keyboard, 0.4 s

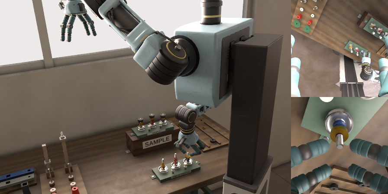R 166 719 1072, 12 97 19, -80 -1 59, 21, tips 19 -19 109, 19 19 109, -19 18 109, -19 -18 109. L -274 171 1112, 0 100 0, 60 0 80, 112, tips 19 66 131, 19 -66 131, -19 -66 131, -19 66 131. Base. Camera 777, -2 37 93, 100 5 0

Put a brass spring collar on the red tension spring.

R> d26 r22 w63 e5 l1
